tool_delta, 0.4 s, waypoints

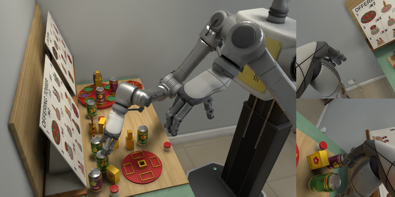R -139 789 757, -40 91 0, -7 -3 -100, 70, tips 12 8 134, 26 94 136, 7 94 136, -11 43 72. L 124 433 514, 0 100 0, 90 0 43, 104, tips 9 10 133, 25 -112 135, 7 -113 135, -11 -113 131. Base. Camera 948, 2 59 81, 100 -4 0

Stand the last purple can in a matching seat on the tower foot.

R500595522499492490501t500500500i500500500m500500500r500500499 L499500500500500500500 B500500500
